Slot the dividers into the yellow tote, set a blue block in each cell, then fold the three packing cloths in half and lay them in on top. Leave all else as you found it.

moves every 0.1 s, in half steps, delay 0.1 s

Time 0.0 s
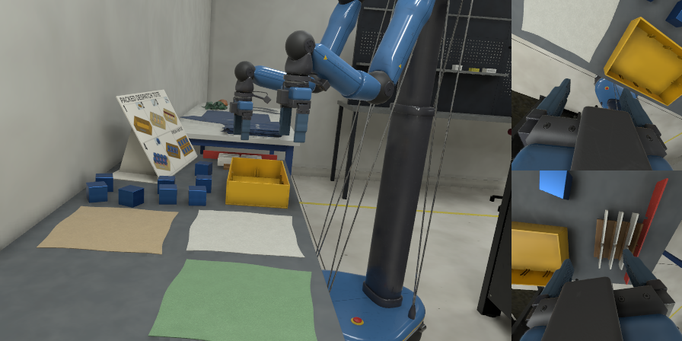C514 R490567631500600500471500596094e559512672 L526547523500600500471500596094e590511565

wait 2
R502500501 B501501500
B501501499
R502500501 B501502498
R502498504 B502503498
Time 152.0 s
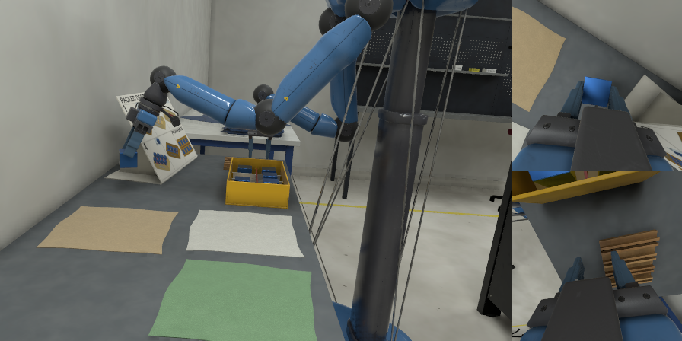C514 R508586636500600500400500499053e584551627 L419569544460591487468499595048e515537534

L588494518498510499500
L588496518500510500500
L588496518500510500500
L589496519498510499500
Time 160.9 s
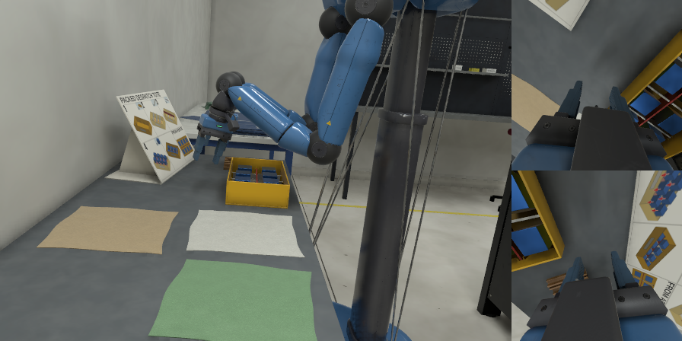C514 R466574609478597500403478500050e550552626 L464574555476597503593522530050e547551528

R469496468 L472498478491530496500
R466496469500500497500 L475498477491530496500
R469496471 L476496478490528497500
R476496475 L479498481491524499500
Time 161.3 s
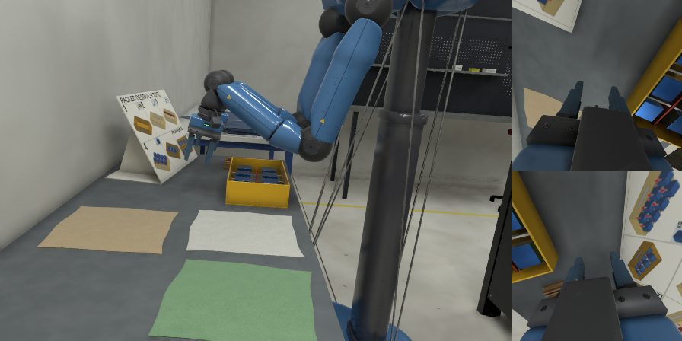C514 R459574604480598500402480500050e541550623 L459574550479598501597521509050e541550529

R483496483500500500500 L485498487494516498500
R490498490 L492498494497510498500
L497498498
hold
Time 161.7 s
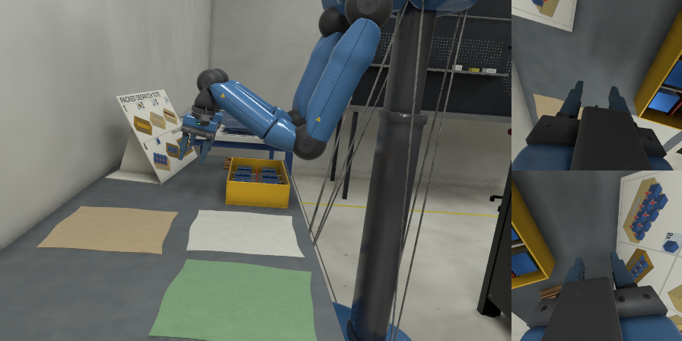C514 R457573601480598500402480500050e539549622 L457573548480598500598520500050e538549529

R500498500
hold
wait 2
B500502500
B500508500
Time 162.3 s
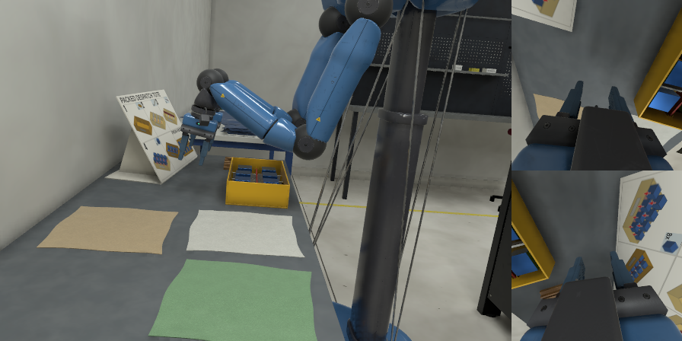C514 R457573601480598500402480500050e539549621 L457573548480598500598520500050e538549529

R501500498 B501517500
B501526500
B501534500
B501541500
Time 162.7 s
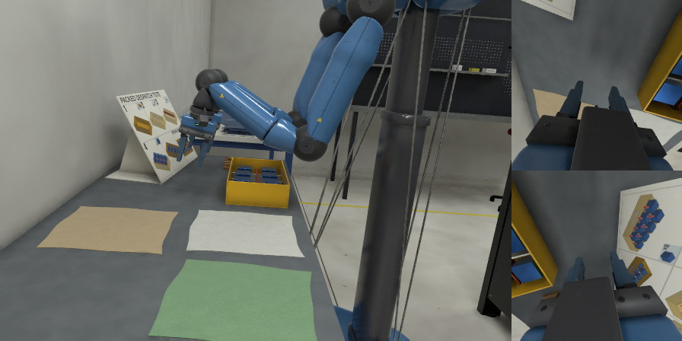C514 R456574591480598500402480500050e538549611 L456573539480598500598520500050e538549518

B502547500
B502552499
B502557499
B501560500
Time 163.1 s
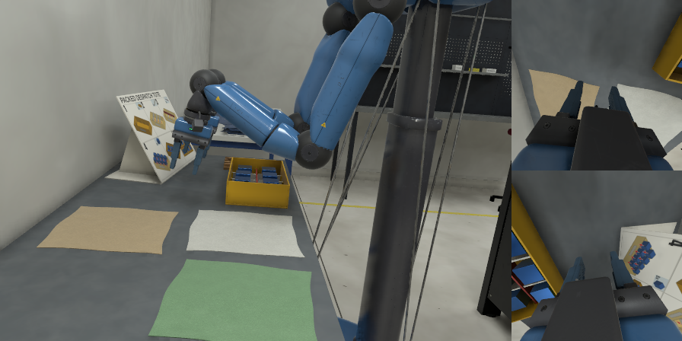C514 R456574565480598500402480500050e538549588 L455573513480598500598520500050e537549496

B502561500
B502561500
B502561500
B502559500
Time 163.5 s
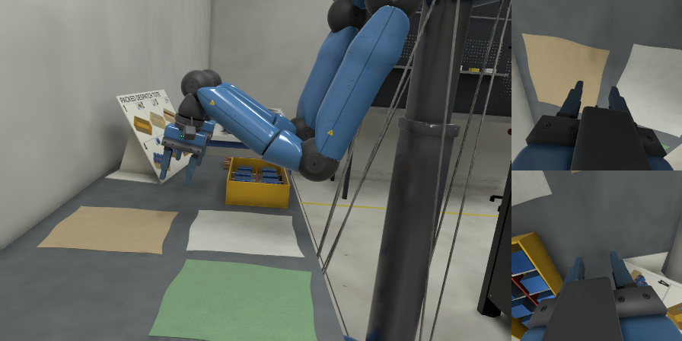C514 R455573537480598500402480500050e537549561 L455573485480598500598520500050e536549469

B502556499
B502551499
B501546500
B501539500
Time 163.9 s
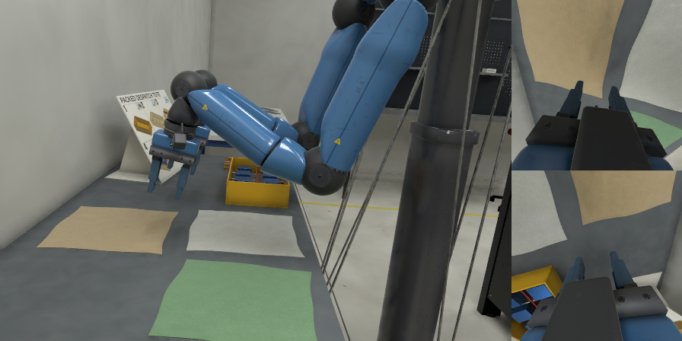C514 R454573515480598500402480500050e536549538 L454574463480598500598520500050e535549446

B501532500
B501524500
B500516500
hold
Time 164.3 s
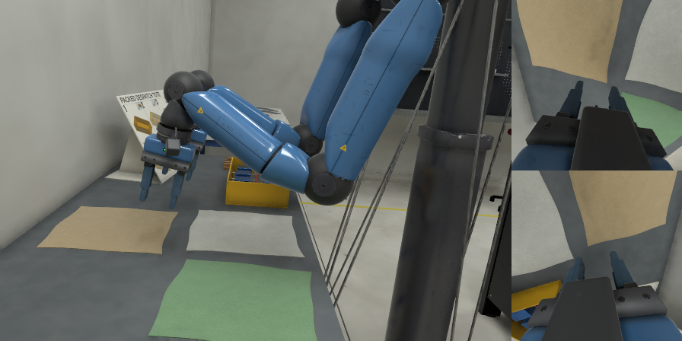C514 R454573506480598501402480500050e536549527 L453574454480598500598520500050e535549434

hold
hold
hold
hold
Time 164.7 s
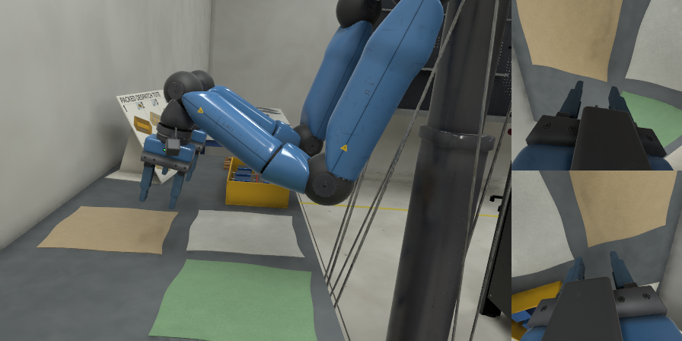C514 R454573507480598500402480500050e536549527 L454573455480598500598520500050e535549434

hold
hold
hold
hold
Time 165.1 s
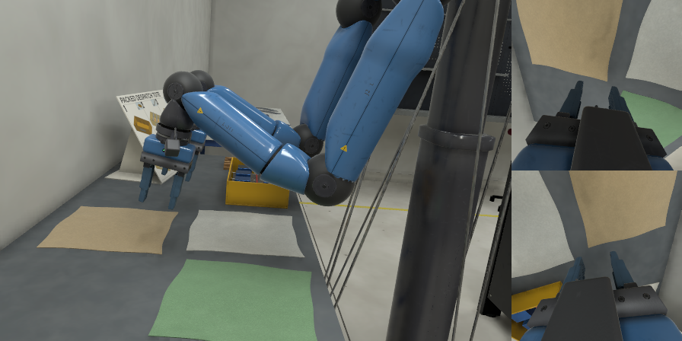C514 R454573506480598500402480500050e536549527 L454573454480598500598520500050e535549434

R494502501 L494502501
R487506498500500497500 L487506501500500497500
R473514496499500494500 L474514502499498494500
R460520494500498493500 L463520501500498493500
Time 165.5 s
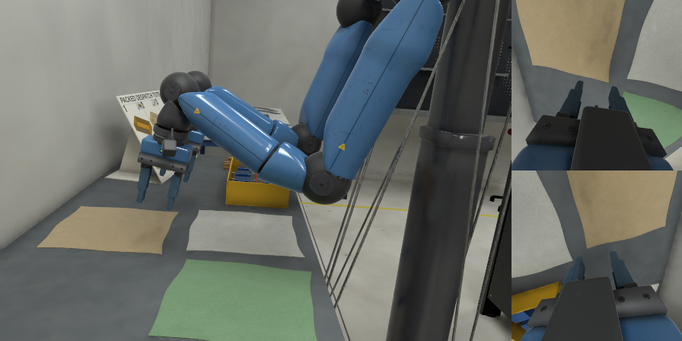C514 R450576506482598500402482500050e533548526 L450576454483599500599517501050e532548435

R450524494501498491500 L453524501501498491500
R444526492501498488500 L447528502500498490500
R443528494501498488500 L446528501500498490500
R443528494500498490500 L446526501501500488500
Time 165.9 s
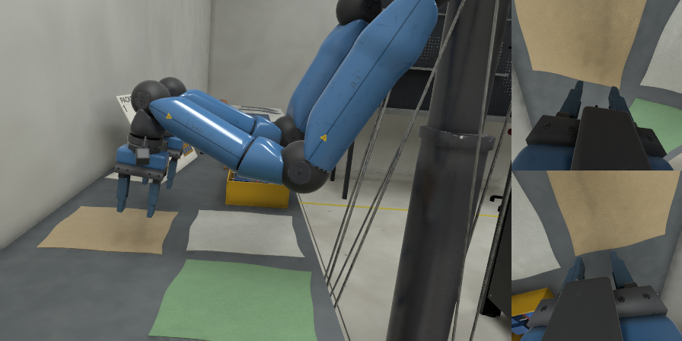C514 R437582505491600501400491498050e520542524 L438582455491600500600509502050e521543437

R444526492500498490500 L446526501500500490500
R445526491500498490500 L447528502500498490500
R451532493499498492500 L453532504501498491500
R459536496499500494500 L462536502502498494500
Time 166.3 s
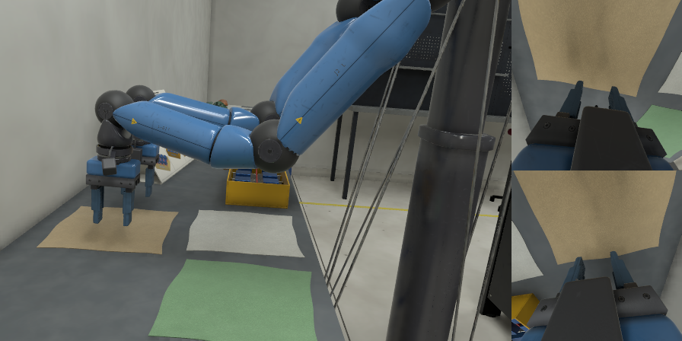C514 R426589503499600500400499497050e506533521 L427589455499600500600501503050e507534438

R475540497501500496500 L478540499500498497500
R490542497 L493540500
R498532499 L500532500
R502520501 L500518500
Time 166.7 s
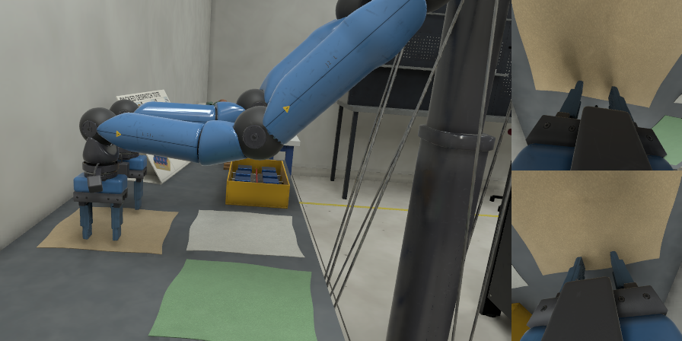C514 R423597502500600500400500497050e501528520 L425597455500600500600500504050e503531439

L500508500
hold
hold
hold
R500502500 L502500501
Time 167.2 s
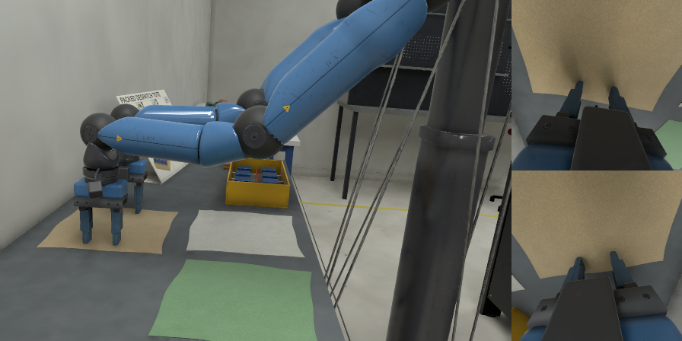C514 R423597503500600500400500497050e501528520 L425597455500600500600500504050e503531439

R500504500 L502502501
R500504500 L500506500
R500504500 L500506500
R501506498 L500506500
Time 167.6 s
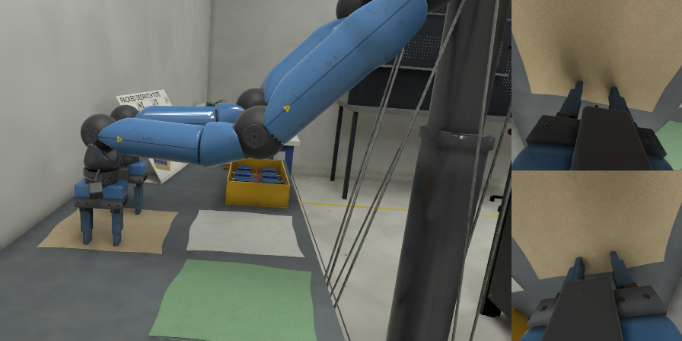C514 R423598503500600500400500497050e500527520 L425598455500600500600500504050e503530439

hold
R500506500 L500506500
L500508500
hold
hold
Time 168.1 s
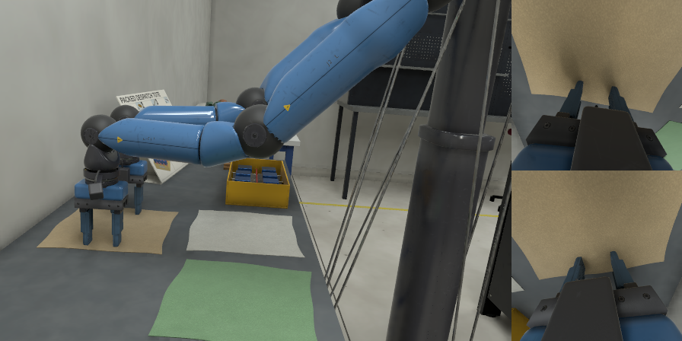C514 R423598503500600500400500497050e500527520 L425598455500600500600500504050e503530439

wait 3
L500506500
R500506500498500499495 L500506500500500500495
L500508500
hold
hold
R500506500500500500500
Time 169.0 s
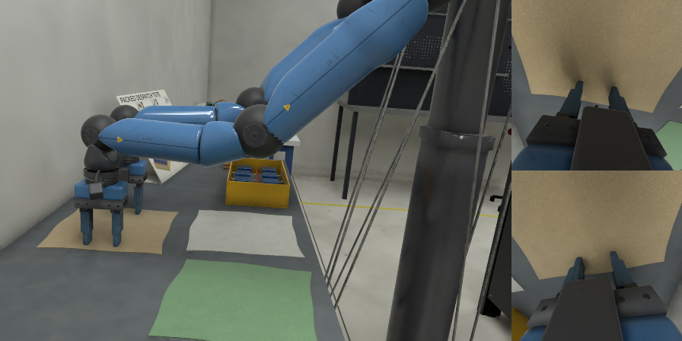C514 R423598503500600500400500497046e500527520 L425598455500600499600500504048e502530439

hold
R500506500500500500495 L500508500501500498495
hold
hold
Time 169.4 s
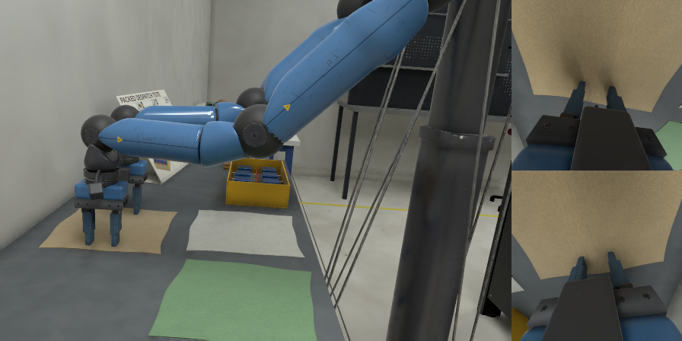C514 R423598503500600500400500497041e500527520 L425598455500600500600500504041e502530439

hold
R500506500500500500495 L500508500500500500495
hold
hold
